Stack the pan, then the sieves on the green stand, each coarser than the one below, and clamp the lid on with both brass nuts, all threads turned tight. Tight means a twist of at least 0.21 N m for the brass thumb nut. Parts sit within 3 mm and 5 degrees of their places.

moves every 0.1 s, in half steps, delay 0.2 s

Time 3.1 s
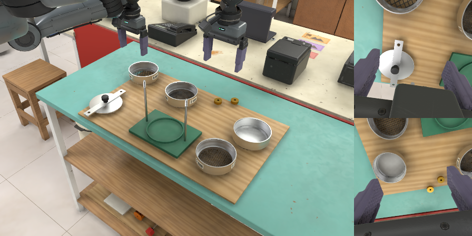C540 R539619459500600500420500560094e531523391 L465645525500600500580500441094e388606481

hold
B502497500
B508491500
B516482500
B524473499
B530465499
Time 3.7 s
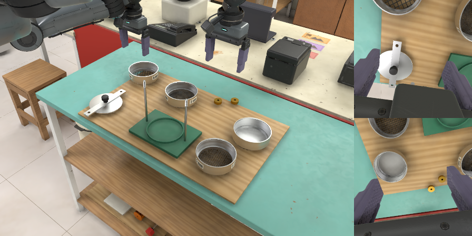C540 R544620459500600500420500560094e536523392 L470645526500600500580500441094e394606481

B536459499
B540455500
B541452500
B541452499
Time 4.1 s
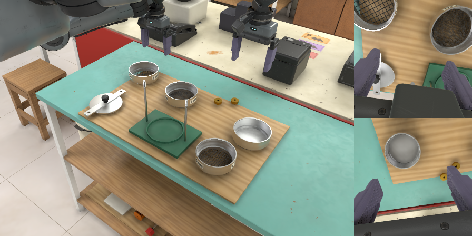C540 R567619461500600500420500560094e559523393 L493645527500600500580500440094e417606483

B541453499
B539456499
B534461500
B528468500
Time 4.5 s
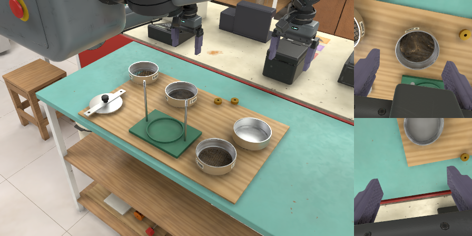C540 R595619462500600500420500560094e586523395 L522645529500600500580500440094e444606485

B521476500
B514484499
B507493499
hold
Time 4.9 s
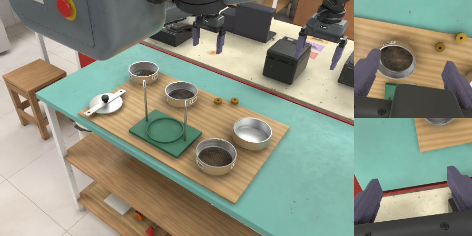C540 R611619463500600500420500560094e601523396 L537645530500600500580500440094e459606487

hold
hold
hold
hold
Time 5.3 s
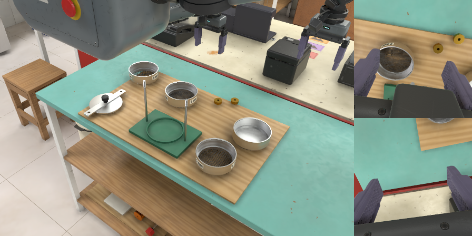C540 R610619463500600500420500560094e601523396 L537645531500600500580500440094e460606487

hold
hold
L503496506504500500500
L507492516513500498500
L512484528521502496500
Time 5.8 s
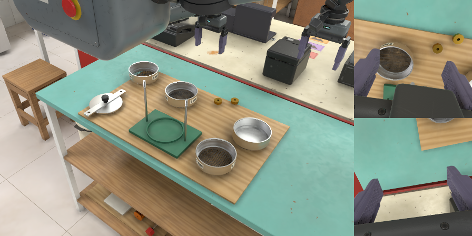C540 R611619463500600500420500560094e602523396 L537644531500600501580501440094e460606487

L519476534529504494500
L527468541535506492500
L532464541539508488500
L536464537543512486500
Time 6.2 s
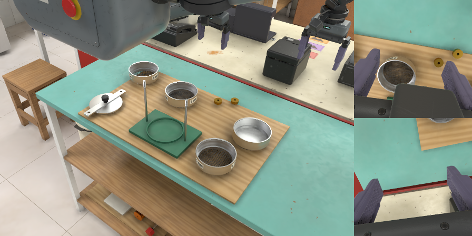C540 R611619463500600500420500560094e602523396 L541640538504598522579510439094e457605493

L539466525545516482500
L540472514543524481500e457484558
L530486508540534484500e447478568
L510500515535548492500e436472574
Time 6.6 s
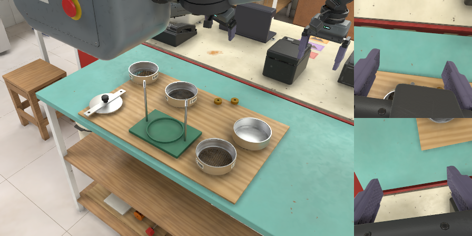C540 R611619463500600500420500560094e602523396 L550632544521584551573522435094e450602505

L487516518528560504500e428466572
L466530515521562512500e423460569
L440548507514562520500e419456564
L413564498505558528500e417452556
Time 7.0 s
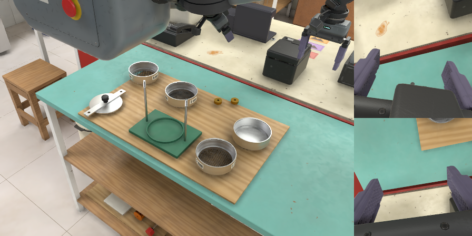C540 R611619464500600500420500560094e602523396 L548635547543572555542538418094e435594521

L387572495495552532500e416446549
L364574491488546537500e418444542
L341572487483538541500e421446533
L329564484478530543500e425446526
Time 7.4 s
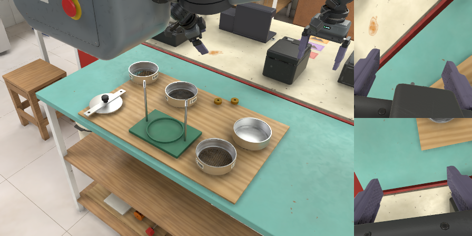C540 R611619464500600500420500560094e602523396 L525650546543582537497542409094e417583532

L324552484476524542500e430448517
L330536482475518539500e437452512
L344524482477512535500e446460506
L367512483480508530500e455466502
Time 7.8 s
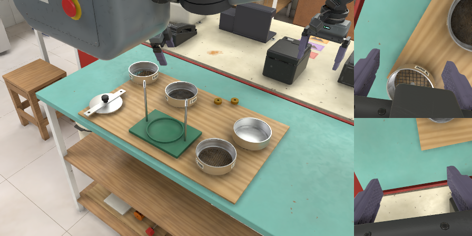C540 R611619464500600500420500560094e602523396 L487662542521596515470522407094e401572536

L390504483483506525500e465470501
L416500486486502520500e474478501
L443498490490502513500
L472498496493502508500
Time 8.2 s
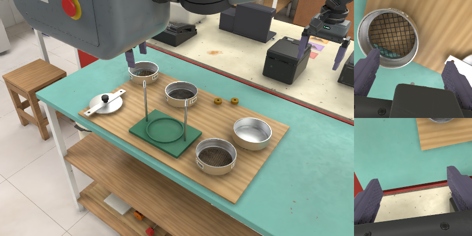C540 R611619463500600500420500560094e602523396 L462663539503600503464504407094e392565536

L493498500498500503500
hold
hold
hold
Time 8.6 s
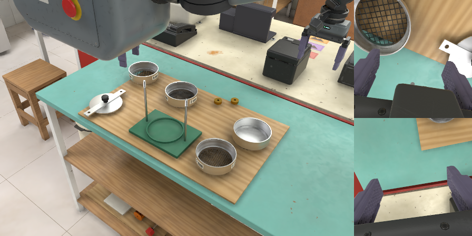C540 R611619463500600500420500560094e602523396 L459663538500600500464500407094e391564536

R495508497500492500500
R488518493500482500494
R480530486500472500500
R477536484500466500489
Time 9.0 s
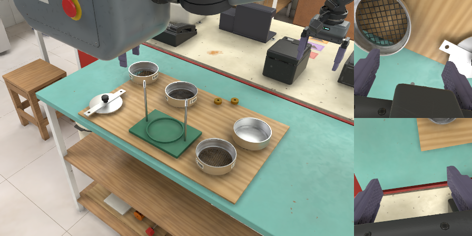C540 R609621463500600500416500555094e602523396 L459663538500600500463500407094e392565536

R474538485500464500500
R474536485500464500492
R474536485500464500500
R475536483500464500496e503524490
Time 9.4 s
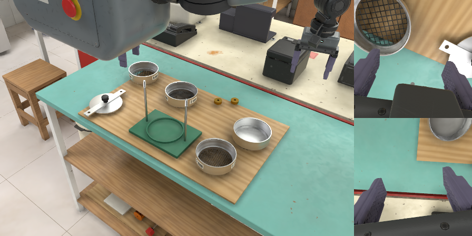C540 R604629460500600500405500530079e602526394 L459663538500600500463500407094e392565536

R477536484500464500500
R475538483500464500496
R474536485500462500500e502526492
R474536485500464500496e502526492
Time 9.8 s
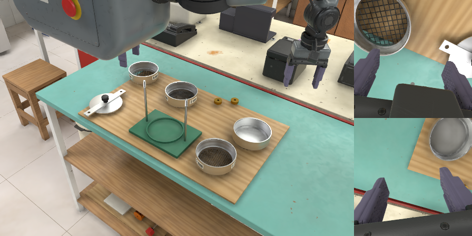C540 R599637456500600500400500503071e603531393 L459663538500600500463500407094e392564536

R474538485500464500500e501520498
R474536485500464500496
R475536483500464500500
R476536486502464501496
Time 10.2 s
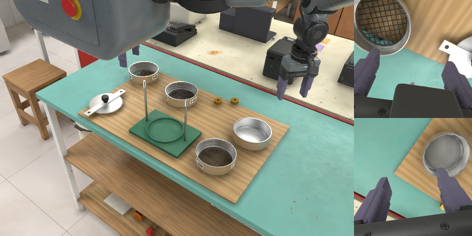C540 R593646453500600499403500475063e603536392 L459663538500600500463500407094e392565536

R472536484500464500500
R473536482500464500496e499530495
R474536485500464500500
R475536483500464500495
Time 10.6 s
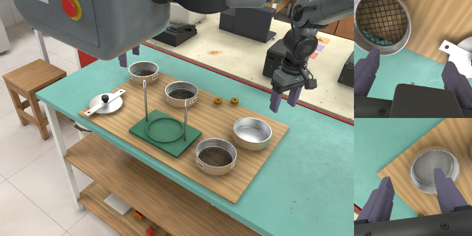C540 R587654449500600500414500449055e603540392 L459663538500600500464500407094e392564536

R474534485500462500500
R472534484500464500496e498528496
R472534481500464500500
R472536481502464501496
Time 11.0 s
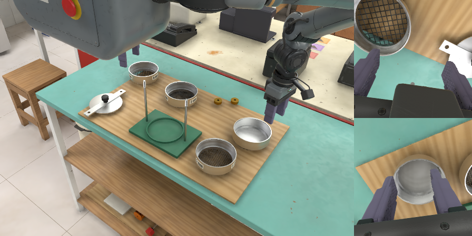C540 R581661446500600500431500427046e602546392 L459663538500600500463500407094e392564536

R472534484502464501500
R474532485500464500500
R478528485500470500500e497518501
R484520488500480500500e497518498
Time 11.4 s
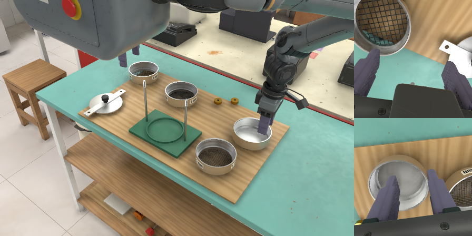C540 R575669442500600500454500411042e602550393 L459663538500600500463500407094e392564536

R491510492500490500500
R498502499500496500497
R500500500500500500497
R500500500500500500497
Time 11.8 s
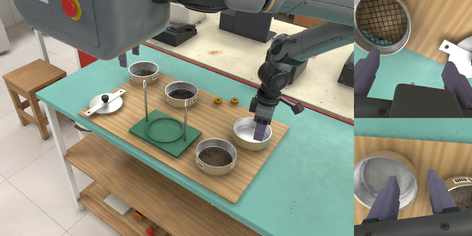C540 R573672440500600500464500407042e601552393 L459663538500600500463500407094e392564536

hold
hold
hold
R494504503500506500500
R484512507500512500500
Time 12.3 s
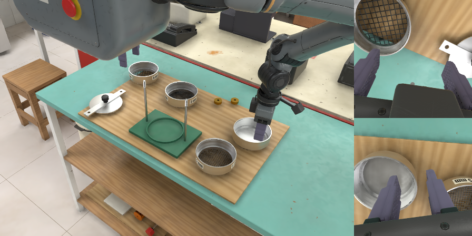C540 R573672440500600500464500407039e601552393 L459663538500600500463500407094e392564536

R472520512500518500500
R465526517500526500500
R463532516500528500500
R470536512500526500500
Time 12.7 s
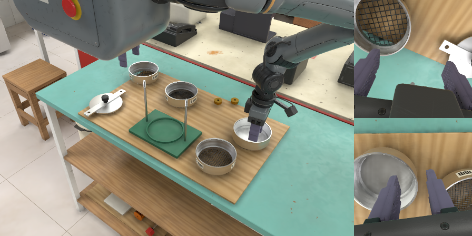C540 R567676443500600500451500413039e600557397 L459663538500600500463500407094e392565536

R479540509500516500500
R487542506
R496534502
R500524500e495510509
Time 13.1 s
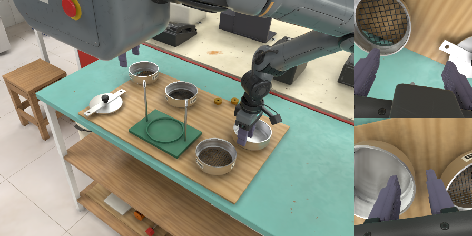C540 R562685445500600500440500420039e597564402 L459663538500600500463500407094e392565536

Re499502506
R499502502
hold
hold
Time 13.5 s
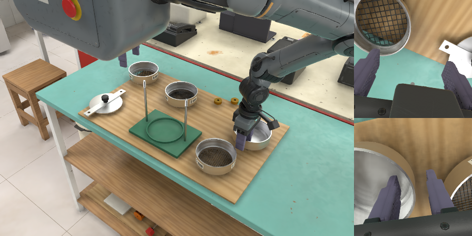C540 R562688445500600500441500420039e596565404 L459663538500600500463500407094e392565536

R500500500500500500461
hold
hold
hold
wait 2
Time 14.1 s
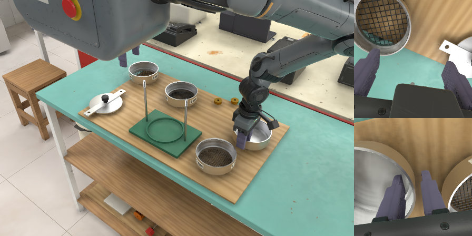C540 R562688445500600500441500420012e596565404 L459663538500600500463500407094e391565536

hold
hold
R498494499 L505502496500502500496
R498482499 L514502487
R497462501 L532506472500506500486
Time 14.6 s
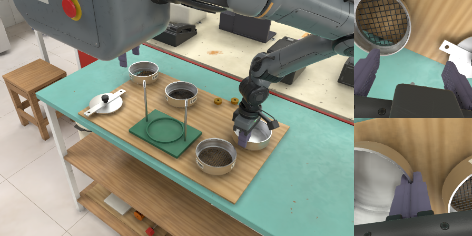C540 R562687445500600499441499420004e596565403 L459663538500600500463500407094e392565536

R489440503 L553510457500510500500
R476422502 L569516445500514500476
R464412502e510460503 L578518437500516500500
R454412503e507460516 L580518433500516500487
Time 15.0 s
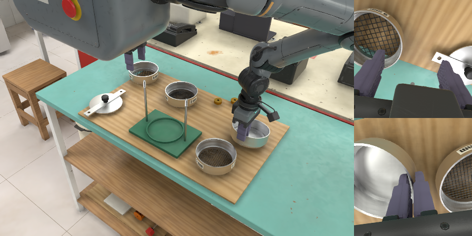C540 R559675445500600500441500420006e599560401 L469665529500600500456500410067e402570537

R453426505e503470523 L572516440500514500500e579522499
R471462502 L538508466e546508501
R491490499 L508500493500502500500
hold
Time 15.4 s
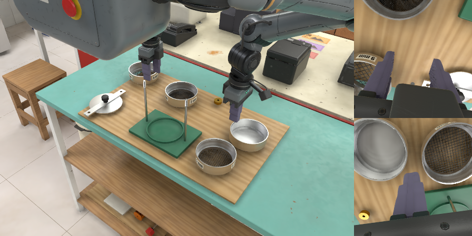C540 R551660446500600500441500420000e599553404 L484668517500600500448500414054e417575537

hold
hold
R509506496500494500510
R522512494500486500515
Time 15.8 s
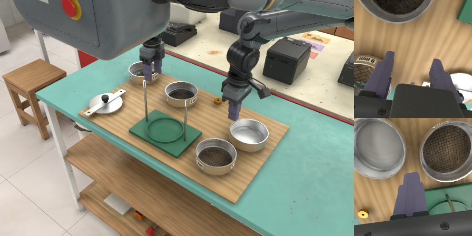C540 R551660446500600500441500420000e599553405 L483668517500600500448500415054e417575537

R538520490500476500500
R549526487500468500525
R553528484500466500500
R555528485500466500522
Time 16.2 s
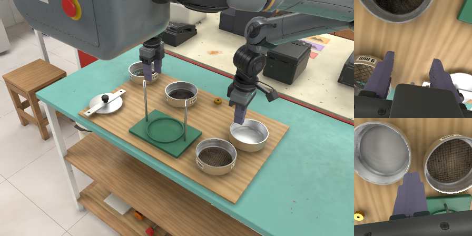C540 R558664444500600500455500411013e600553399 L483668518500600500448500415054e417575537

R555526485500464500500
R552524486502466501505
R544518488503474499500
R528512491500482500500
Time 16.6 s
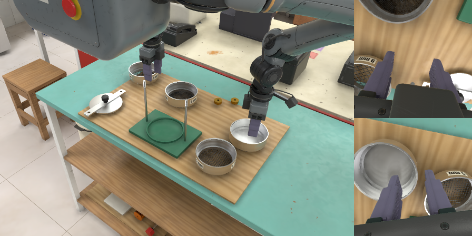C540 R570670441500600500480500402040e601552393 L483668518500600500448500415054e417575537

R514506496500490500500
hold
hold
R500500500
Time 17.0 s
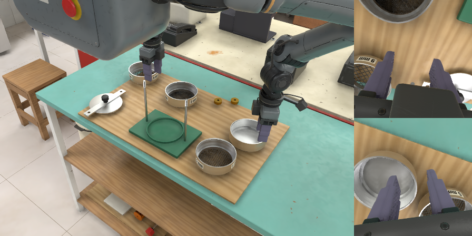C540 R574672439500600500489500401040e601552391 L483668517500600500448500415054e417575537

hold
R493504500500504500500
R484510504500510500500
R471520506500520500500
R462528506500526500500
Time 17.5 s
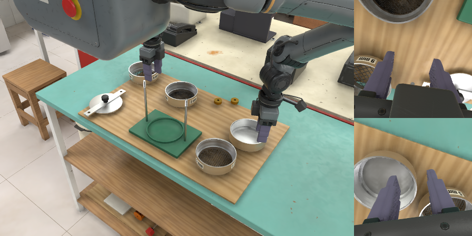C540 R572673440500600500485500401040e601553392 L483668517500600500448500415054e417575537

R460532505500528500500
R466536506500526500500
R477540503500516500500
R487542502
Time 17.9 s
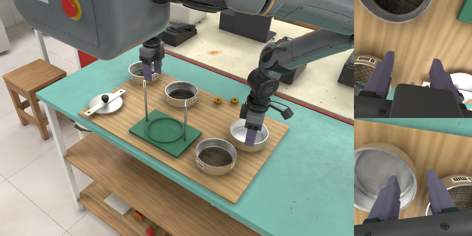C540 R564680441500600500466500406040e599560397 L483668518500600500448500415054e417575537

R495534501
R499522502
R500510500
R501504498
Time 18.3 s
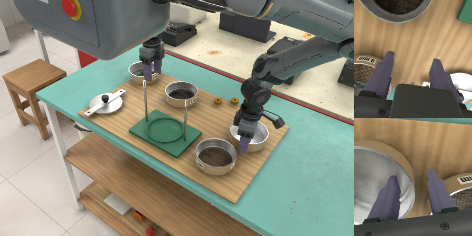C540 R563687441500600500463500407040e597565399 L483668518500600500448500415054e417575537

hold
hold
R500498500500500500460
hold
hold
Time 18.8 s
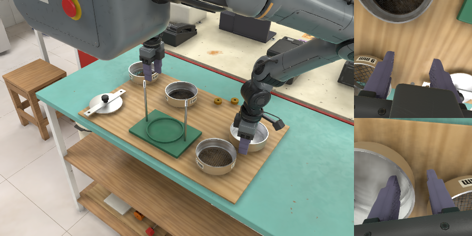C540 R563688441500600500464500407040e597565399 L483668518500600500448500415054e417575537

hold
hold
hold
hold
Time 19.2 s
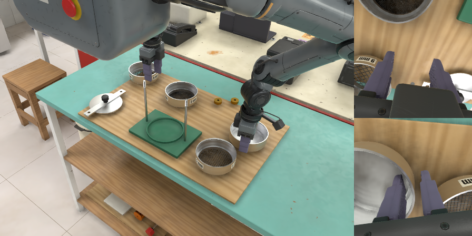C540 R563688441500600500464500407010e597565399 L483668518500600500448500415054e417575537

hold
L501500498500500500497
R500488500 L507502495500502500497
R497472501 L514506487
R495448501500504500500 L527510477500506500500
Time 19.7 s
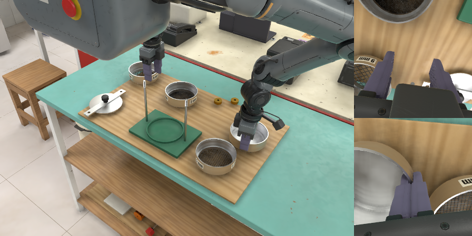C540 R563687441500600500464500407004e597565399 L483668517500600500448500415054e418575537

R487426502500506500500e514460492 L540512467500508500500
R477410503501506498500 L547512463500508500490e560502496
R464404507500508500500 L543510465500508500489e561494498
R452408507500508500500 L532504477503506499500
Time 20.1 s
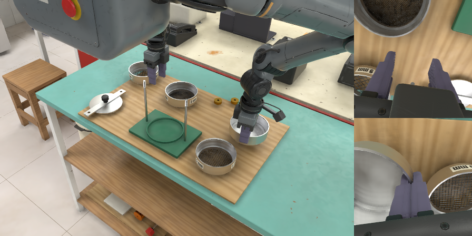C540 R561674441500600500461500408004e600557397 L490671512500600500444499417044e427577535

R442412508500506500500 L519502483500504500500
R433418508500506500500 L509500492
R429424510500508500500 L503500499
R421432512500508500500e482472587
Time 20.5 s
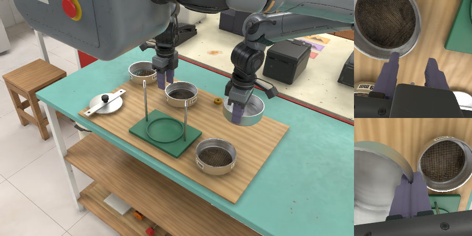C540 R549654443500600500456500410004e600551403 L496672506500600500441500419040e434577534

R412438512500506500500e469456614
R408448511500506500500e453442630
R405458512499508502500e436436631
R401470512499508502500e418452626
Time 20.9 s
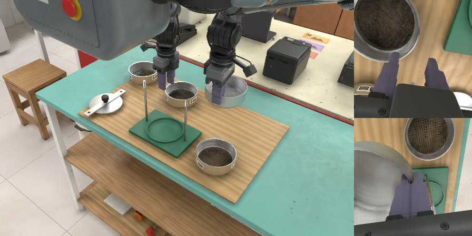C540 R532640445500600500451501413004e594542426 L496672507500600500441500419040e433577534

R398478513500508500500e407476617
R394488512500508500500e391480608
R396498512500508500500e389490593
R405506512502506501500e402508570
